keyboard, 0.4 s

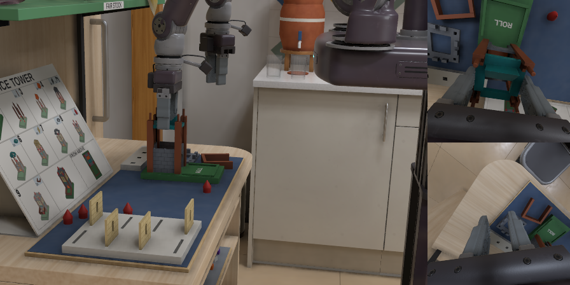R 12 259 1718, -1 100 0, 63 1 -78, 32. L -103 325 1476, -2 100 -4, -14 -4 -99, 73. Base. Camera 467, 1 25 97, 100 -2 0

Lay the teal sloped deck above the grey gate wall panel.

L> f39 i1 l1 x18
